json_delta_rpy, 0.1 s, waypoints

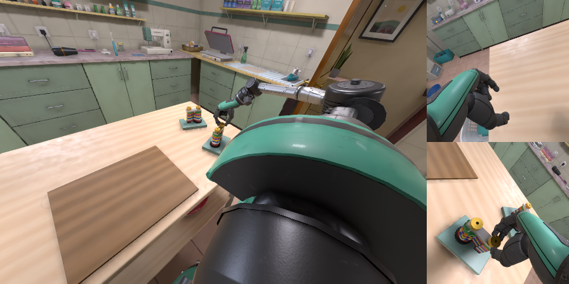R 320 -652 921, -1 0 -100, 96 27 -1, 18, tips 13 31 123, 24 65 125, 6 63 124, -10 40 61, -21 39 56. L 549 302 1001, 0 -26 -97, -100 0 0, 31, tips 15 -15 124, 15 -79 125, 6 -44 74, -10 -40 66, -21 -39 60. Base. Head -61 36. Camera 102 -77 1295, 31 -71 -63, -87 -49 12

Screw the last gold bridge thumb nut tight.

{"right": {"position": {"x": -0.8, "y": 1.6, "z": -0.3}, "rotation": {"roll": -0.4, "pitch": -0.3, "yaw": -24.0}, "grip": 0.04, "thumb": {"thumb_x": 5.1, "thumb_y": 16.0, "thumb_z": -5.0}, "index": {"index_x": -1.5, "index_y": -9.5, "index_z": -2.9}, "middle": {"middle_x": -0.2, "middle_y": -7.8, "middle_z": -2.9}, "ring": {"ring_x": 0.0, "ring_y": 0.0, "ring_z": -3.0}, "little": {"little_x": 0.1, "little_y": 0.0, "little_z": -1.4}}, "left": {"position": {"x": 0.7, "y": -0.2, "z": -0.1}, "grip": 0.34, "index": {"index_x": 0.0, "index_y": -0.3, "index_z": 1.0}, "middle": {"middle_x": 0.0, "middle_y": 0.0, "middle_z": 0.1}, "ring": {"ring_x": 0.0, "ring_y": -0.1, "ring_z": 0.0}, "little": {"little_x": 0.0, "little_y": -0.2, "little_z": -0.3}}, "base": {"forward": -0.3, "left": -0.1, "turn_left": 0.0}, "head": {"pan": 0.2, "tilt": 0.0}}
